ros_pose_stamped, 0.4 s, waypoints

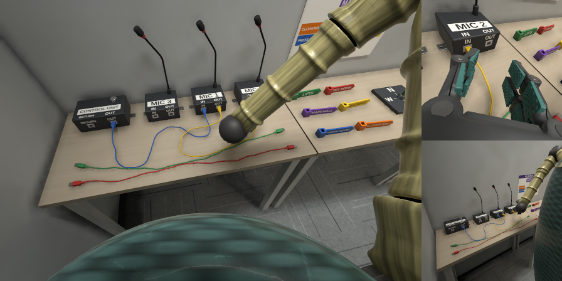R 680 -182 95, 76 -47 -44, -53 -85 -1, 50. Base. Camera 125 -2 634, 61 -1 -79, -1 -100 0
pose: {position: {x: 0.6797, y: -0.1823, z: 0.0955}, orientation: {x: 0.816, y: -0.235, z: 0.509, w: 0.142}}
gripper: {position: 0.0500}
base: {forward: 0.0000, left: 0.0000, turn_left: 0.000}

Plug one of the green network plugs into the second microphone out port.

pose: {position: {x: 0.6529, y: -0.2661, z: 0.0751}, orientation: {x: 0.753, y: -0.432, z: 0.432, w: 0.244}}
base: {forward: 0.0001, left: 0.0000, turn_left: 0.001}
